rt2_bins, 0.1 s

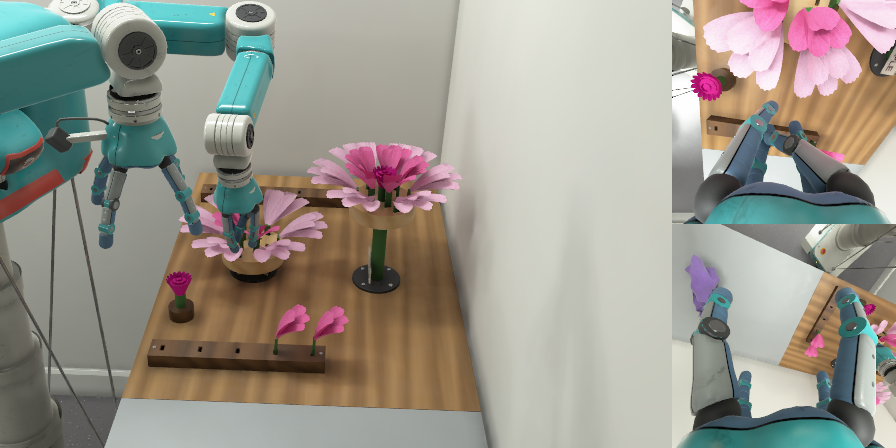R 512 -152 447, 0 0 -100, 0 100 0, 126, tips 0 -73 123, 72 0 123, 0 72 123, -72 0 123. L 421 218 180, 1 16 -99, 10 98 16, 0, tips 0 -21 112, 18 0 130, 0 -26 131, -18 0 131. Base. Camera 1065 -817 946, -35 78 -52, 90 43 4

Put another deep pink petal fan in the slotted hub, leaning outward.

0 128 128 128 128 128 128 0 128 128 128 128 128 128 128 128 128 128 128 128 137 113 121 127 128 91 255 128 128 128 128 128 128 128 128 128 128 128 128 128 128 128
